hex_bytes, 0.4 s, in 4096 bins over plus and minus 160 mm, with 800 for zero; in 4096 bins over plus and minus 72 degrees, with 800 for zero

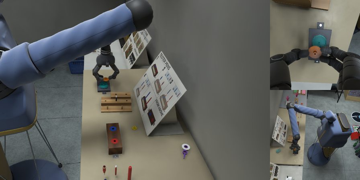R -135 745 1248, 0 100 1, -98 0 -17, 30, tips 0 -28 159, 15 25 160, -15 24 160. Base. Camera 797, 4 55 84, 100 -7 0

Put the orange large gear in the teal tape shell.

91589D89A800800800E66800800800800800800800800800800800800
